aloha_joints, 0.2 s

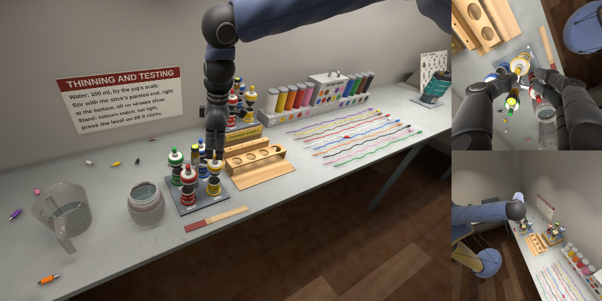R joints 110 51 -121 114 -71 4 16, 690 -343 233, 1 -1 -100, -70 72 -2, 30, tips 0 -30 179, 15 23 178, -15 22 178. Torso joints 831. Base. Camera 280 45 695, 53 -57 -63, -69 -72 7
[1.926, 0.897, -2.119, 1.990, -1.245, 0.069, 0.277, 0.19, 0.000, -0.030, 0.179, 0.015, 0.023, 0.178, -0.015, 0.022, 0.178, 0.831, 0.000, 0.000, 0.000]

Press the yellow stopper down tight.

[1.926, 0.900, -2.118, 1.993, -1.243, 0.072, 0.278, 0.16, 0.000, -0.025, 0.177, 0.015, 0.023, 0.178, -0.015, 0.022, 0.178, 0.832, 0.000, 0.000, 0.000]
